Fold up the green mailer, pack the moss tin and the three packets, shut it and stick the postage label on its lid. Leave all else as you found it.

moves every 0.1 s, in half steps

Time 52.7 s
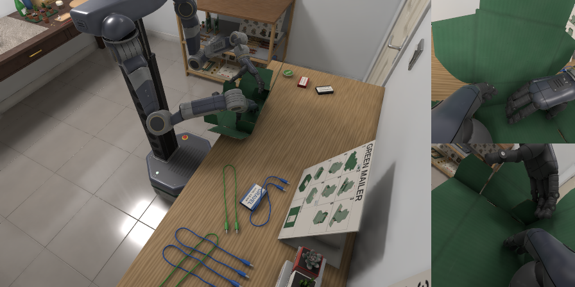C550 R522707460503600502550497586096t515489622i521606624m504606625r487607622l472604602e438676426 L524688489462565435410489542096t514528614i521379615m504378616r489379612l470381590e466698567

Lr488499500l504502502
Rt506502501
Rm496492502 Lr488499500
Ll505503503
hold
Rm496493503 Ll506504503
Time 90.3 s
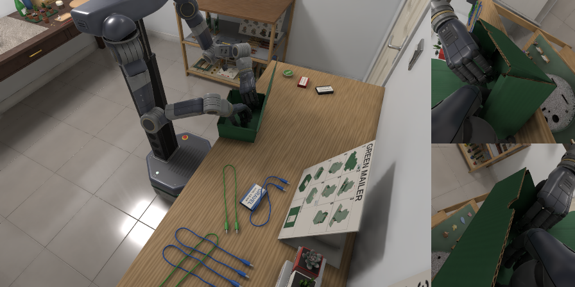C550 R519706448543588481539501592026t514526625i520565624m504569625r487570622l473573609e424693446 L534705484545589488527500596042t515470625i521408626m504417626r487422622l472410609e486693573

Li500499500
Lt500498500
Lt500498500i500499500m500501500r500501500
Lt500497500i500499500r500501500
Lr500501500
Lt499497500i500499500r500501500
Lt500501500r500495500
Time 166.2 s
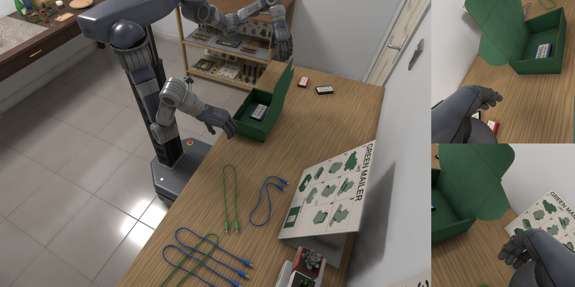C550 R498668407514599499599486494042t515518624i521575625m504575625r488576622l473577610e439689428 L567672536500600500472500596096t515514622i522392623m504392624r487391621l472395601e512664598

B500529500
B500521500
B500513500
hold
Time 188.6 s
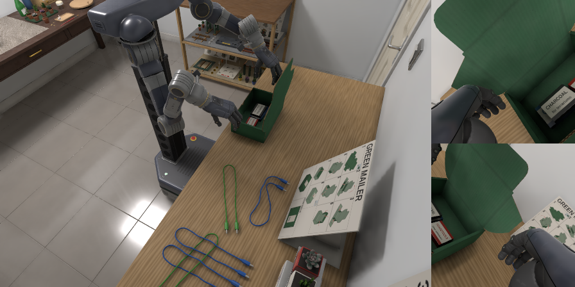C550 R503669415514599500599486494042t515518624i521575625m504575625r488576622l473577610e443689437 L549677494500600500421500561072t515497624i521410626m504410625r487409622l472407608e535667575

L544492589500508500500e463510582
L545494587502510501500e459506576
L548496584502510501500e458504567
L554498582500512500500e459504559
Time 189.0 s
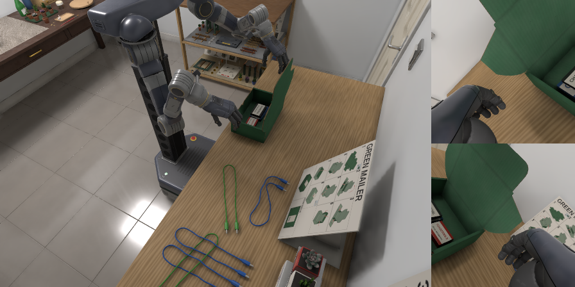C550 R503668415514599499599486494042t515518624i521575625m504575625r488576622l473577610e443689437 L558676511500600500425500566072t515497624i521410626m504410625r487409622l472407608e526668592

L559502578500514500500e464502548
L565504574500514500500e472496538
L569506571501516498500e481492531
L569508571501516498500e490488524
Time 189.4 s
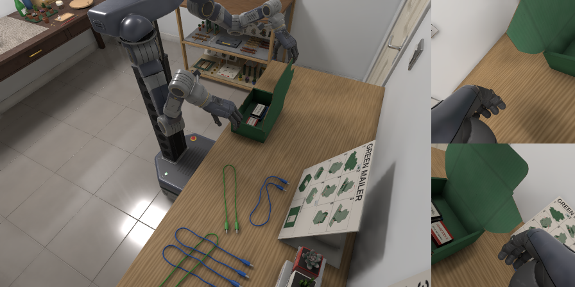C550 R503669415514599499599486494042t515518624i521575625m504575625r488576622l473577610e443689437 L575678529500600500434500575072t515497624i521410626m504410625r487409622l472407608e519668601

L566512567500516500500
L554530554500514500500
L538546539501510498500
L518534520
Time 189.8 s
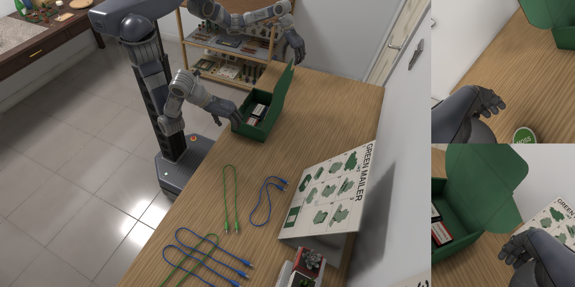C550 R503669416514599499599486494042t515518624i521575625m504575625r488576622l473577610e444689437 L586685540500600500441500580072t515497624i521410626m504410625r487409622l472407608e517668604

hold
L496500500
hold
hold
hold
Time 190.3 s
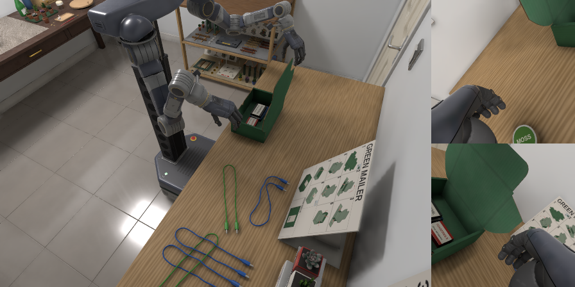C550 R503668415514599499599486494042t515518624i521575625m504575625r488576622l473577610e444689437 L586686540500600500441500580072t515497624i521410626m504410625r487409622l472407608e516669603

L500498500
hold
hold
hold
L496532500
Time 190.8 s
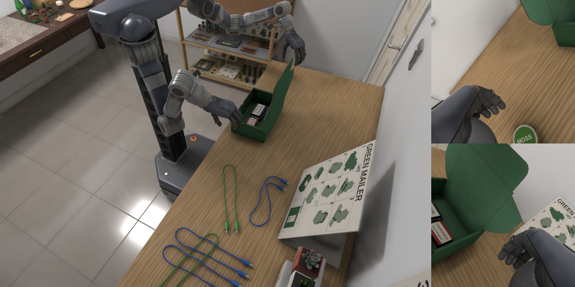C550 R503669415514599499599486494042t515518624i521575625m504575625r488576622l473577610e444689437 L586686540500600500441500580072t515497624i521410626m504410625r487409622l472407608e516668603

L496566500
L498572499e473528491
L498560499
L497552501
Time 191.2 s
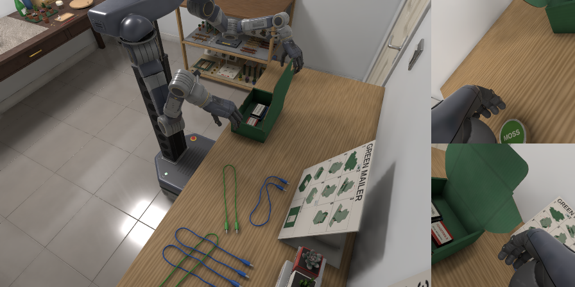C550 R503668415514599499599486494042t515518624i521575625m504575625r488576622l473577610e444689437 L586700540500600500441500580072t515497624i521410626m504410625r487409622l472407608e511674601

L497544501
L497524501
L498506499
hold
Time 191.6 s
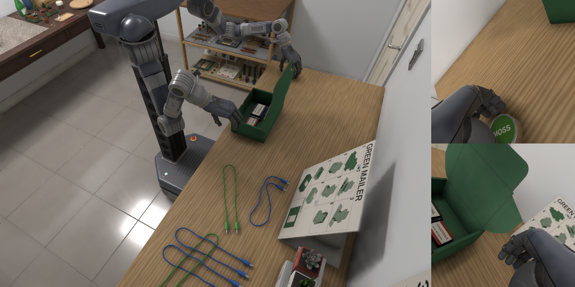C550 R503668415514599499599486494042t515518624i521575625m504575625r488576622l473577610e444689437 L586706540500600500441500580072t515497624i521410626m504410625r487409622l472407608e508677600

hold
Lt500496500i500503500m500504500r500504500l500507501
Lt500495500i500504500m500505500l500509501
Lt500495500m500505500r500505500l500508501
Lt500496500i500504500m500505500r500505500l500506500
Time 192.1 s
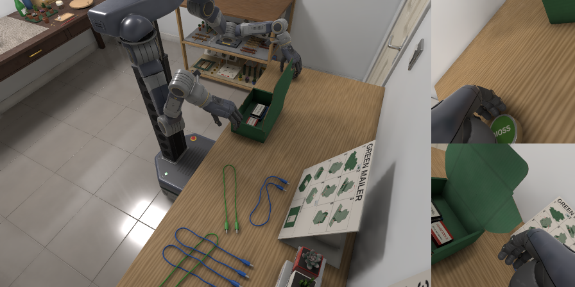C550 R503669415514599499599486494042t515518624i521575625m504575625r488576622l473577610e444689437 L586706540500600500441500580063t515492624i521414626m504415625r487414622l472417609e509677600

Lt500496500i500504500m500505500r500505500l500506500
Lt500496500i500504500m500505500r500505500l500505500
Lt500496500i500504500m500505500r500505500l500506500
Lt500496500i500505500m500505500r500505500l500506500
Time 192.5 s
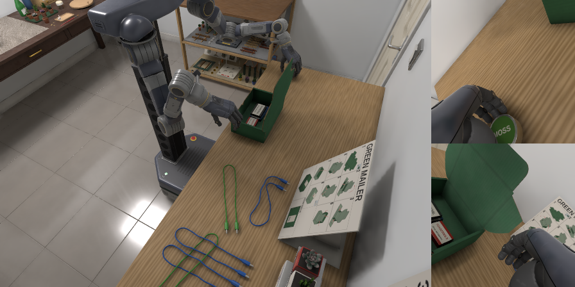C550 R503669415514599499599486494042t515518624i521575625m504575625r488576622l473577610e444689437 L586706540500600500441500580053t515488624i521419626m504421625r487420622l472424609e509677600

Lt500496500m500505500r500505500l500505500
Lt500501500i500505500m500500499r500505500l500505500
Li500505500m500499500r500505500l500505500
Li500506500r500506500l500505500
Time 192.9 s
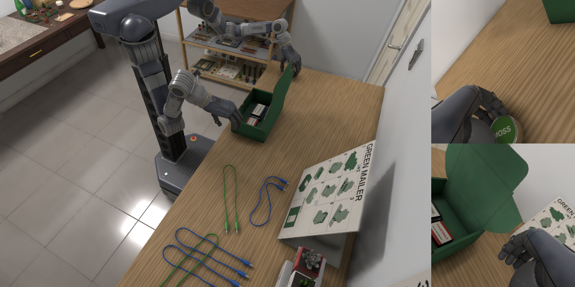C550 R503669415514599499599486494042t515518624i521575625m504575625r488576622l473577610e444689437 L586706540500600500441500580052t515489625i521424626m504421625r487426622l472431609e509677600

Li500503500r500506500l500505500
Lt500491499i500503499m500502499r500501500l500495500
Lt501484498i500504499m500504499
Lt501479498i500507499m500505499
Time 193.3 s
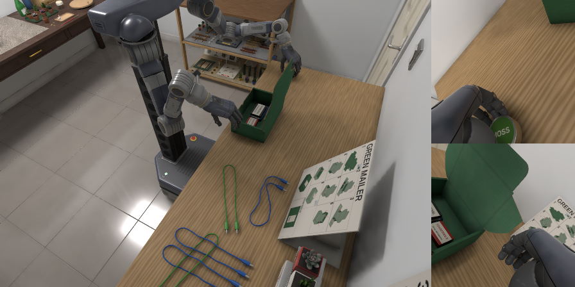C550 R503669415514599499599486494042t515518624i521575625m504575625r488576622l473577610e444689437 L586706540500600500441500580048t516486624i521425625m504421625r487428622l472427609e509677600

L497492501t501483498i499508498r500502499
L497456501t500483498i499512498m500507499r501505499l500502500
L496416499m500508499
L490400492500498500500t500483497e538458517
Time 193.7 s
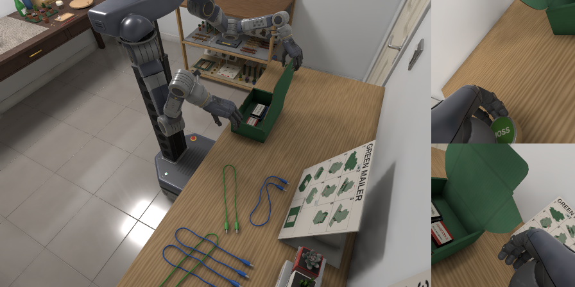C550 R503669416514599499599486494042t515518624i521575625m504575625r488576622l473577610e444689437 L585694540501600500440500580046t516486625i521426625m504423625r488429622l472428609e512674601

L480404481500494500500t500482497e537458515
L459426462500490500500
L441452444500484500500
L430472433500480500500
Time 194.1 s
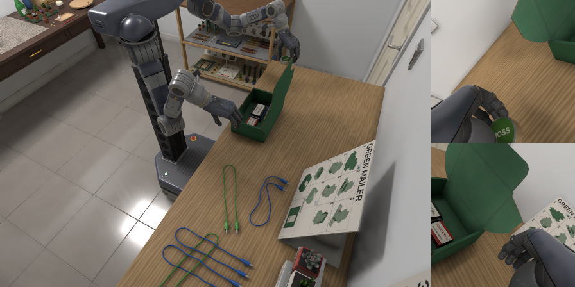C550 R503668416514599499599486494042t515518624i521575625m504575625r488576622l473577610e444689437 L576680531501600500433500574046t516486625i521427625m504423625r488429622l472429609e517669602

L428482428499480502500
L428488426499480502500e526502467
L431490425500480500500e535496460
L436492423500484500500e544494449
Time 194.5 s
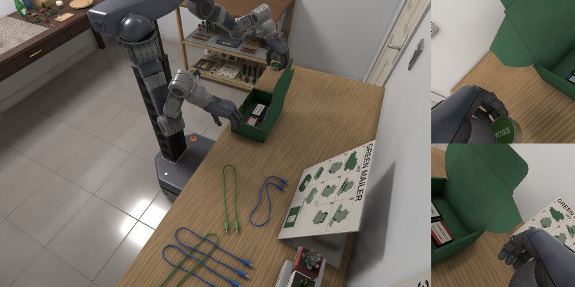C550 R503669415514599499599486494042t515518624i521575625m504575625r488576622l473577610e443689437 L561678514501600500423500563046t516486625i521427625m504423625r488429622l472429609e522670595

L440494418500488500500e549492436
L444498413500490500500e549488425
L449500411499492502500e547486415
L452502410499492502500e541486409
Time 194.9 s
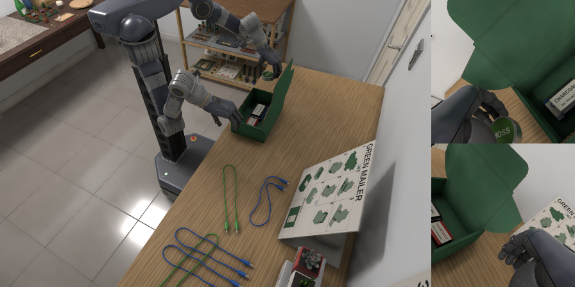C550 R503669415514599499599486494042t515518624i521575625m504575625r488576622l473577610e444689437 L549678495500600500418500558046t516486625i521427625m504423625r488429622l472429609e533668579

L455502409500492500500t499481497i500509499m501505499r500503499e534484404
L455502409498494499500e524482402
L454504411498494499500e514482400
L454502411500494500500e508482400
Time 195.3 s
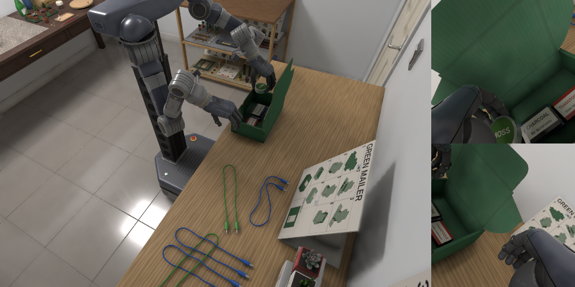C550 R503669415514599499599486494042t515518624i521575625m504575625r488576622l473577610e443689437 L540679475500600500415500553047t515486624i521427626m504423625r487429621l472429609e539664558

L454502411500494500500e499480400
L454502411498494499500e491480404
L455506413498494499500e483482409
L464526423498496499500e477492428
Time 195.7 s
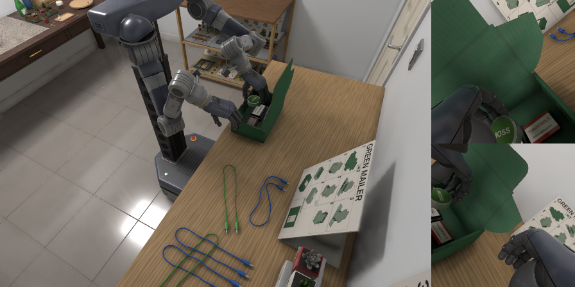C550 R503669415514599499599486494042t515518624i521575625m504575625r488576622l473577610e443689437 L530680455500600500413500549047t515486624i521427626m504423625r487429621l472429609e537659536

L475548438498496499500
L491572464
L503586488
L506576500
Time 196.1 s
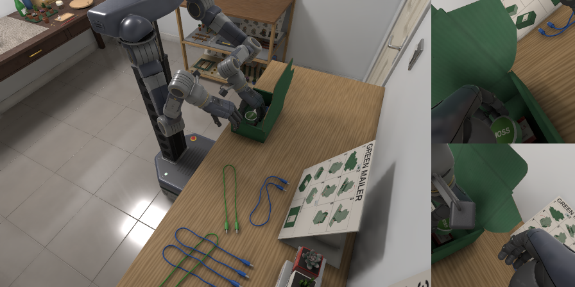C550 R502669415514599499599486494042t515518624i521575625m504575625r488576622l473577610e443689437 L529696447500600500412500548047t515486624i521427626m504423625r487429621l472429609e532664531

L502554505e494518515
L500528504
hold
hold
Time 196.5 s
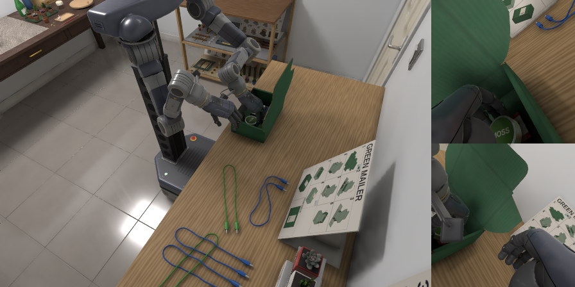C550 R502668415514599499599486494042t515518624i521575625m504575625r488576622l473577610e443689437 L529701447500600499412501548046t515486624i521427626m504423625r487429621l472429609e531666534

hold
L499504504502500501500t500485498i499507498m500504499r500502500
Lt500495500i500502500m500502500r500501500
Lt500501500i500499500m500499500r500499500l500499500
Lt500502500i500498500m500498500r500498500l500497500
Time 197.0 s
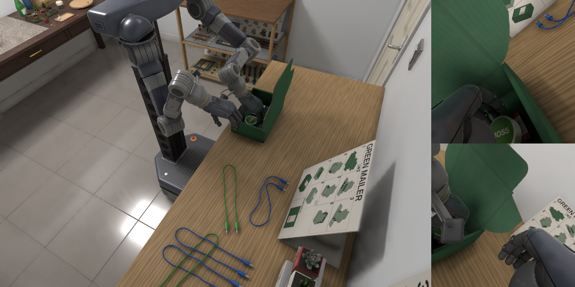C550 R503669415514599500599486494042t515518624i521575625m504575625r488576622l473577610e443689437 L529701447500600500412500548048t515487625i521426626m504422626r487429622l472429609e531666533

Lt500503500i500497500m500496500r500496500l500496500
Lt500504500i500496500m500495500r500496500l500495500
Lt500510500i500485500m500489500r500483500l500483500
Lt500507500m500491500r500486500l501485500
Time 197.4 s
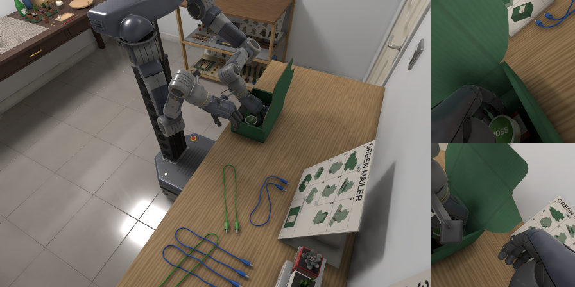C550 R503669415514599499599486494042t515518624i521575625m504575625r488576622l473577610e444689437 L529702448500600500412500548060t515492625i521420626m504416626r487422622l472420610e531666533

L499498502r501488500
Li500498500m500499500l501497499
L499494502
L499470504t500499500
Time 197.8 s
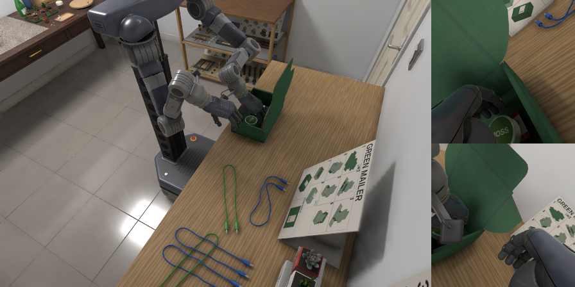C550 R503669415514599499599486494042t515518624i521575625m504575625r488576622l473577610e444689437 L529701447500600500412500548072t515497625i521410626m504410626r488410622l473409609e531666533

L494442509
L494422519
L499414534e521470502
L511422554e526474521
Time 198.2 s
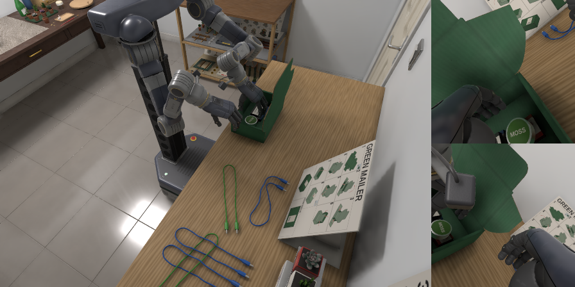C550 R502669415514599500599486494042t515518624i521575625m504575625r488576622l473577610e443689437 L528686451500600500412500548071t515496625i521410626m504410626r488410622l473409608e534661532

L517438565e525486536
L514464546
hold
hold
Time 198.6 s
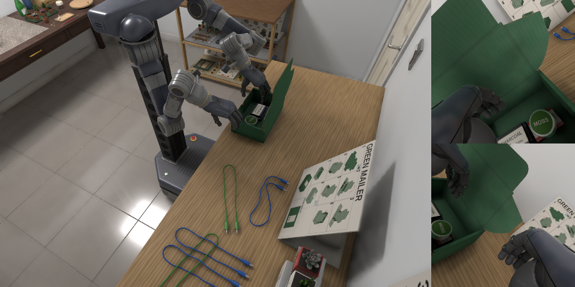C550 R503668415514599499599486494042t515518624i521575625m504575625r488576622l473577610e443689437 L531677460500600500412500548071t515496625i521410626m504410626r488410622l473409608e537660537

hold
R503500503495486496500 L504498510499518493500t500497500i500501500m500504500r500504500l500504501
R509502506490470492500 L514496523498536488500t500489500i500509500m500512500r500511500l500512501
R510502508488464491500 L519496529497544486500t500489500m500512500r500511500l500512500
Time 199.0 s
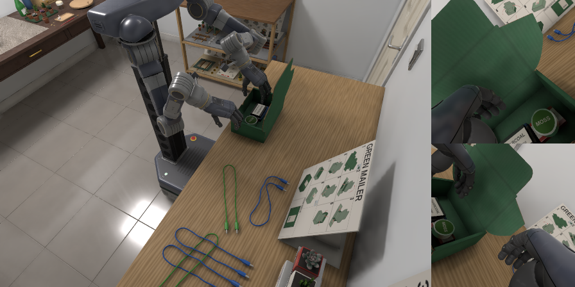C550 R504669415517599498598483505042t515518624i521575625m504575625r488576622l473577610e443689437 L533677462505600499419504559064t515493625i521413626m504415626r488414622l473414610e539660543

R510502506489464489500 L517498528497544486500t500489500i500509500m500507500r500510500l500508499
R509504504491464490500 L517498526497544486500t500497500i500504500m500505500e507502574
R507504503490464492500 L518498525497542486500t500498500i500505500e504500575
R507504503488464491500 L517498526497542486500i500503499m500502499e498502575
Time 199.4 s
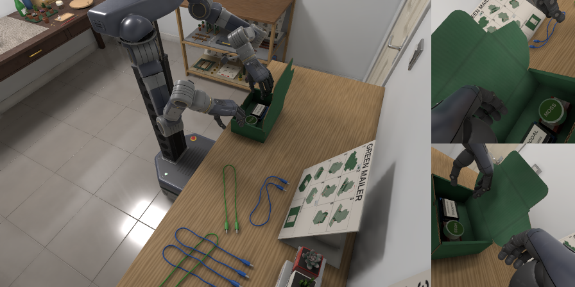C550 R506670416524597496592478533042t515518624i521575625m504575625r488576622l473577610e442689436 L537677467515599494444513582046t515484625i521422626m504424626r488424622l473422609e540661559

R509504504489466489500 L516498526497544486500t500489498i499507499m500503499e494502575
R509504506491466490500 L517498526497544486500t500497500i500503500m500501500
R509502506490464492500e496492483 L517498526499542487500t500492499i500505500m500502500
R509502504488464491500e487490473 L517498526499542487500t500504500i500498500m500499500
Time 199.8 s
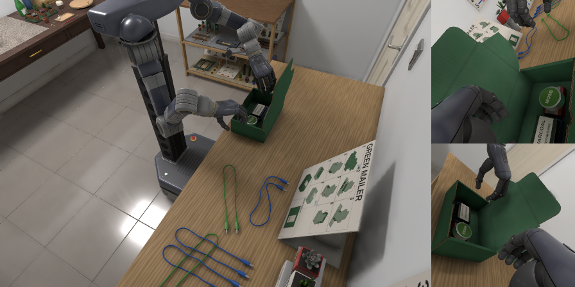C550 R509671417532595496578476558042t515518624i521575625m504575625r488576622l473577610e442688434 L542677472522597487475519595036t515478624i521427626m504426625r488424622l473422609e538661575

R508504501489464489500e480488468 L517498526497544486500
R508504501491464490500e479486466 L517498526497544486500
R509504504491466490500e480482464 L519498527497544486500
R509504504490466492500e486480466 L519500527499544487500
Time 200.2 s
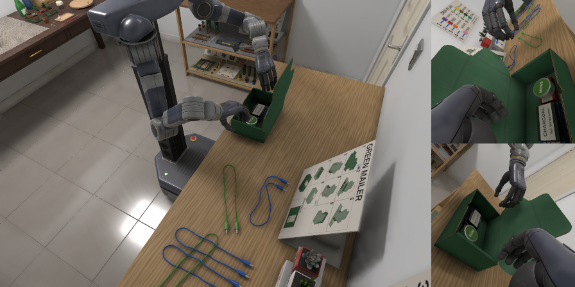C550 R512672417540592499557476578042t515518624i521575625m504575625r488576622l473577610e438685427 L546676477526594477510521597041t515481624i521425625m504425625r488424622l473422609e536658588

R507504503488464491500e490478466 L519498527500544485500
R510502502489464489500e489474463 L518498525498544484500
R510504502491466490500e489472463 L520498525497542486500
R508504501490466492500e496470466 L517498526497544486500
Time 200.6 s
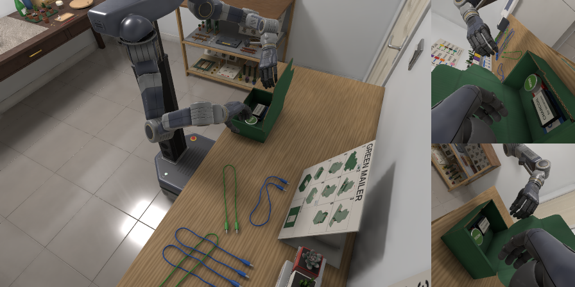C550 R514673418546589503532480592042t515518624i521575625m504575625r488576622l473577610e435679419 L551676482527590467543520588041t515481624i521425625m504425625r488424622l473422609e534656593

R508504501488464491500e501468466 L517496526497544486500
R510502502489464489500e503468467 L518498525497544486500
R510504502491466490500e503464465 L520498525500544485500
R513504501490464492500e502456462 L520498525500544485500
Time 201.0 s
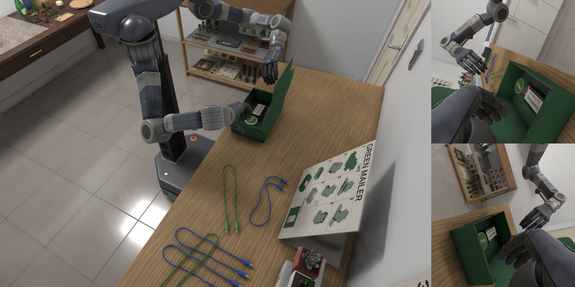C550 R517674418551586509505486599042t515518624i521575625m504575625r488576622l473577610e435672412 L555675487524587456571515569041t515481624i521425625m504425625r488424622l473422609e535656593

R513504499488464491500e513456468 L520498525498544484500
R515502500489466489500e523460475 L520498525497544486500
R522502500491466490500e527456474 L523498524499542487500
R533502494492470493500e539454479 L529498518500542485500
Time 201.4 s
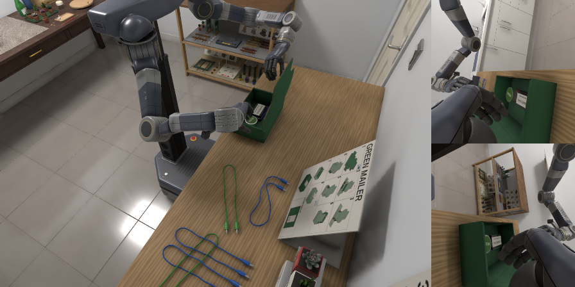C550 R521674418553583517477495597042t515518624i521575625m504575625r488576622l473577610e438663406 L560675492517583448591507541041t515481624i521425625m504425625r488424622l473422609e538653589

R541502488491476494500e550456488 L539498509500540485500
R549502490493482495500 L553500485499528491500
R554502494497488497500 L561500460500516496500
R545500511 L532498448
